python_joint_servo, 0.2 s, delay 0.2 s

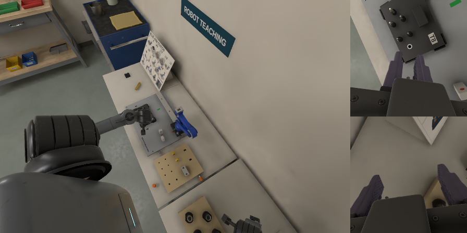R joints 13 40 -56 120 17 -103 90, 395 -228 974, 33 -38 -86, -77 -64 0, 94. L joints -39 28 18 112 -19 -77 73, 219 536 878, 0 48 -88, 78 -54 -30, 22. Torso joints 577. Base. Head 61 61. Camera 191 57 1692, 23 42 -88, 88 -48 0
right.servo_j([0.232, 0.693, -0.976, 2.095, 0.297, -1.792, 1.566])
right.gripper.move(0.094)
left.servo_j([-0.682, 0.496, 0.307, 1.950, -0.335, -1.346, 1.280])
left.gripper.move(0.022)
torso.move(0.577)
base.move(0.000, 0.000, 0.000)
head.move(1.069, 1.070)

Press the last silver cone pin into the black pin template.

right.servo_j([0.231, 0.693, -0.975, 2.095, 0.298, -1.791, 1.565])
left.servo_j([-0.618, 0.316, 0.366, 2.019, -0.567, -1.418, 1.054])
head.move(1.067, 1.070)
